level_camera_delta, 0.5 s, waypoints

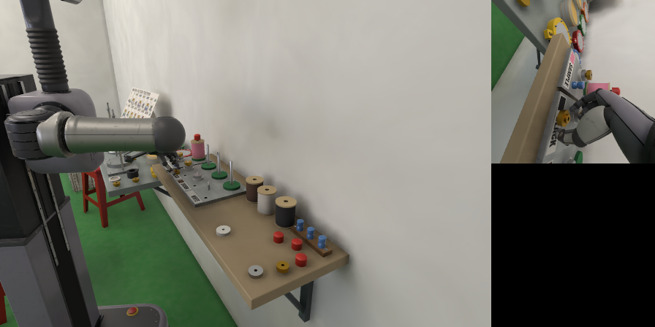R -261 433 1009, 50 86 -8, 14 1 99, 24, tips 12 14 104, 12 65 106, 5 37 63, -8 34 56. Base. Camera 462, 0 38 93, 100 1 0

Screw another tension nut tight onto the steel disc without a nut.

R500505500500500500493t500505500i500494500m499499500r500500499 B500500500
